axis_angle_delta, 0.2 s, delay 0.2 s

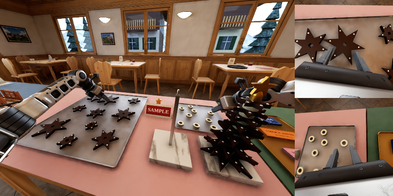R 598 -239 861, 62 16 -77, 25 -97 0, 35. L 639 424 833, 52 -18 -84, -33 -94 0, 66. Base. Camera 130 19 1132, 87 19 -45, 21 -98 0

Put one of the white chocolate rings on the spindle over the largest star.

right position: 0.0 0.0 0.0
left position: 0.7 -0.2 -1.0; rotation: 0.16 -0.77 0.61 0.1
base: 0.0 0.0 0.0
